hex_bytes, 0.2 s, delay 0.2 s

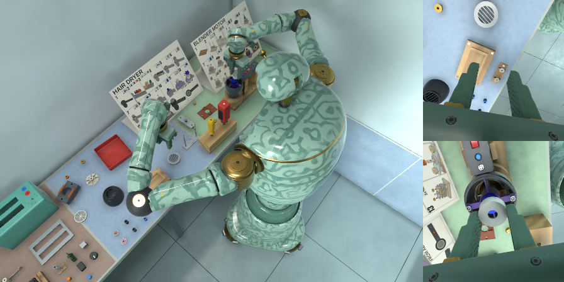R 74 1027 959, 0 100 0, 74 0 -67, 33. L -220 982 566, 0 100 0, 86 0 -50, 38. Base. Camera 2029, -3 86 50, 100 4 0

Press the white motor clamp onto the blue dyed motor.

7D07CE8AD800800800CAF800800800800800800A85800800800
